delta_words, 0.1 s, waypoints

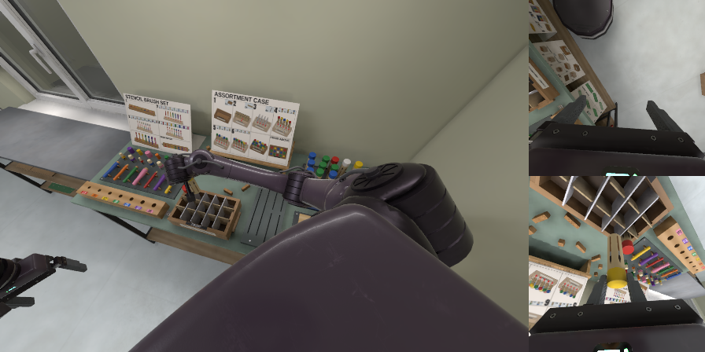R -301 586 419, -28 83 49, -87 -1 -49, 35. L -554 565 47, 0 100 0, -76 0 -65, 110. Base. Head -41 54. Camera 1632, 0 81 58, 100 0 0

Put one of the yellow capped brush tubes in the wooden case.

R right 2 down 87 away 1 tipaway 1 close 4 L away 1 tipaway 0 B500500500 E503500
